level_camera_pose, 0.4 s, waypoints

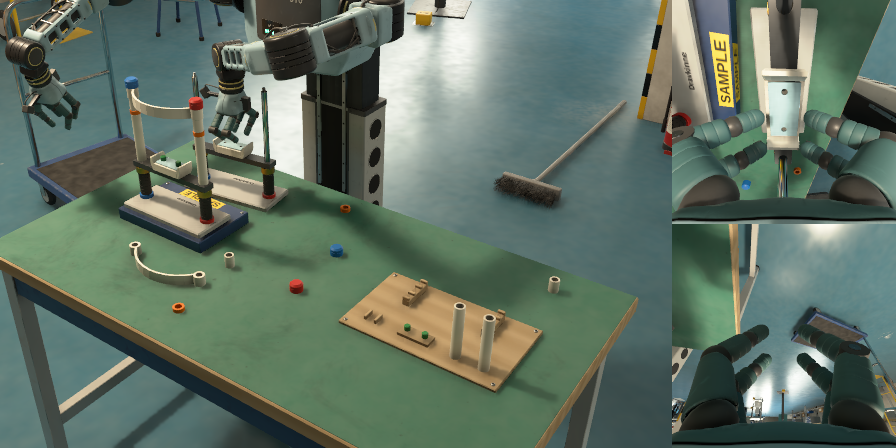R -698 879 1938, 13 92 36, -94 1 33, 29, tips 18 -23 131, 19 23 131, -19 23 131, -19 -22 131. L -249 899 1853, 0 100 0, 47 0 88, 33, tips 19 25 109, 19 -25 109, -19 -25 109, -19 25 109. Base. Camera 1787, 0 52 85, 100 0 0
R326720735513592536406501533029t500500500i500500500m500500500r500500500 L438725713500600500547500588033t500500500i500500500m500500500r500500500 B500500500

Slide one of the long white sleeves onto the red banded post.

R326720734513592536406500533030 L438719713500600500547500588034m500499500
